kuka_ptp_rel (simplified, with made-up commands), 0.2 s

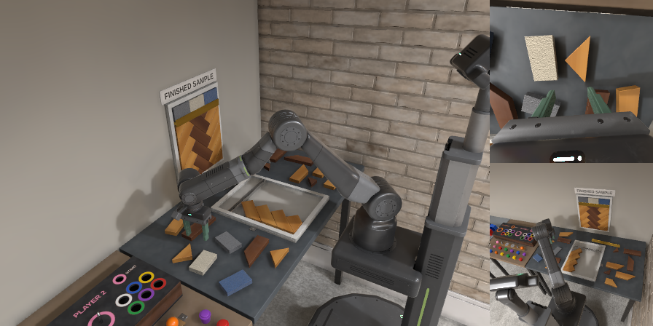R joints -39 55 58 0 68 -58, 592 353 68, 0 -1 -100, 99 13 0, 63. Torso joints 407. Base. Camera -152 1126 946, 49 -72 -49, -84 -54 -5

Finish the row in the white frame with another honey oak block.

PTP_REL {A1 -2.49, A2 4.37, A3 -6.98, A4 -0.11, A5 3.08, A6 7.65}
